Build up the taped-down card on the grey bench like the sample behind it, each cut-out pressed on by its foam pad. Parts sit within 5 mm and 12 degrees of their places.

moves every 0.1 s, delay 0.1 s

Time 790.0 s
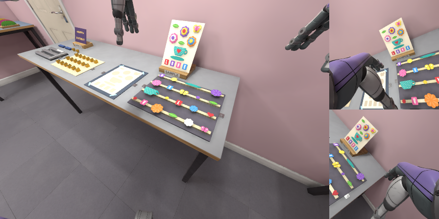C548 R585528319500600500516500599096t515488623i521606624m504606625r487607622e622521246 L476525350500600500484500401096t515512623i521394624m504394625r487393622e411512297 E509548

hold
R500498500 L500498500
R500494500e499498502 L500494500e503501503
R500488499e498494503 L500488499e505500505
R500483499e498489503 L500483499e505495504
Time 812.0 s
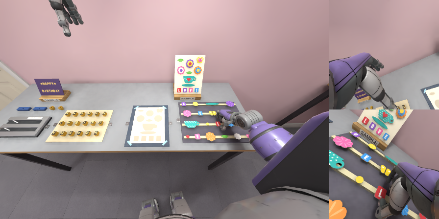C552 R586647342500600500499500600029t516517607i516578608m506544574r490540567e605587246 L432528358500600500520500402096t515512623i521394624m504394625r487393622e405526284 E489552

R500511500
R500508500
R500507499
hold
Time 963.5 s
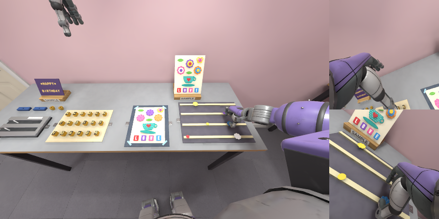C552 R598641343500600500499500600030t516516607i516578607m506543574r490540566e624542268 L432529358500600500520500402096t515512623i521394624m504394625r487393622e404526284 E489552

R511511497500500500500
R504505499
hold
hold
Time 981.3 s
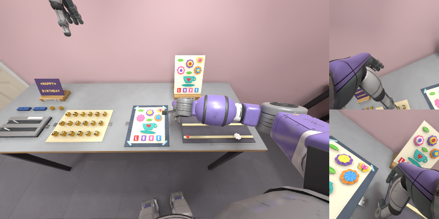C552 R521637349500600501498499600030t516516607i516578608m506543574r490540566e591571298 L432528358500600500520500402096t515512623i521394624m504394625r487393622e405526284 E489552

R553500483
R551501482
R552500482
R551500482500500500500
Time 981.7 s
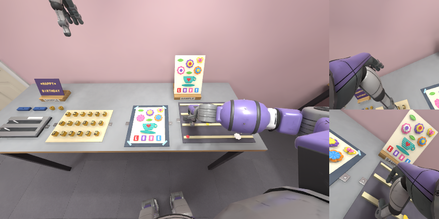C552 R543637342500600500499500600030t516516607i516578608m506543574r490540566e608562287 L432529358500600500520500402096t515512623i521394624m504394625r487393622e405526284 E489552

R552500482
R551501483
R551501483
R552501482
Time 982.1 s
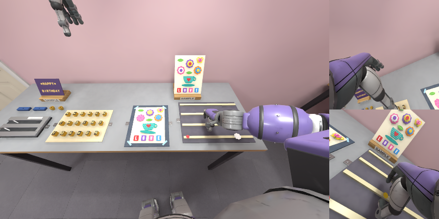C552 R564637335499600500498500600030t516516607i516578608m506543574r490540566e620551274 L432528358500600500520500402096t515512623i521394624m504394625r487393622e404526284 E489552

R552502482
R551504482
R552506482
R547508484
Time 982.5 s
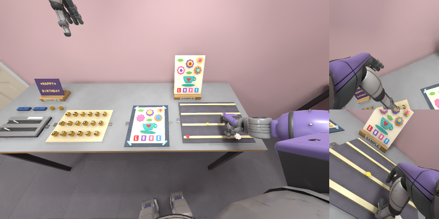C552 R586638327500600500498500600030t516516607i516578608m506543574r490540566e625538264 L432528358500600500520500402096t515512623i521394624m504394625r487393622e405526284 E489552

R539510486
R529511490
R520513493
R511511496
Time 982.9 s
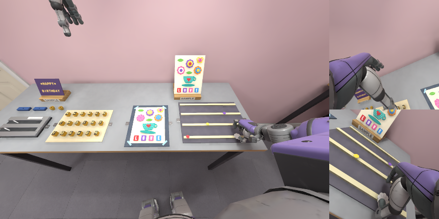C552 R603642321499600500498500600030t516516607i516578608m506543574r490540566e627533261 L432528358500600500520500402096t515512623i521394624m504394625r487393622e405526284 E489552

R504506499
hold
R500500500
hold
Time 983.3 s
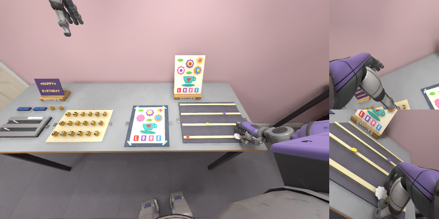C552 R606645320499600500499500600030t516516607i516578608m506543574r490540566e627534261 L432528358500600500520500402096t515512623i521394624m504394625r487393622e405526284 E489552

R500503500
R500510501
R500513501
R500510500
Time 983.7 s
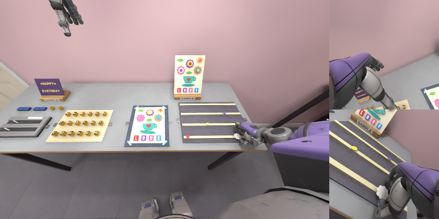C552 R606647321500600500499500600030t516516607i516578608m506543574r490540566e626535262 L432528358500600500520500402096t515512623i521394624m504394625r487393622e405526284 E489552

R501506500
hold
hold
hold
